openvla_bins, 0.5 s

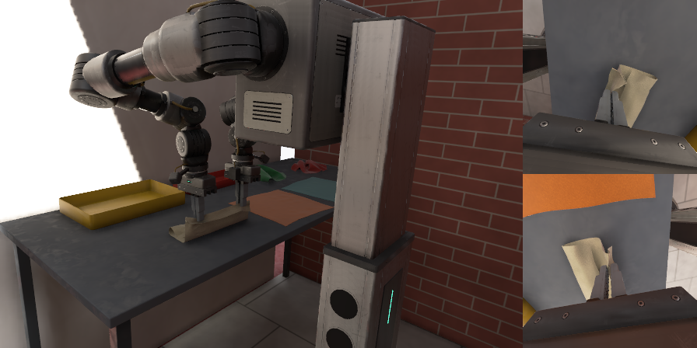R -63 88 1144, -4 98 19, 77 15 -62, 6. L -175 118 1022, 2 97 26, -76 -15 63, 2. Base. Camera 448, 4 -97 -25

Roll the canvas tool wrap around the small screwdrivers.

109 116 142 118 130 117 17 111 117 141 120 131 117 4 128 128 128
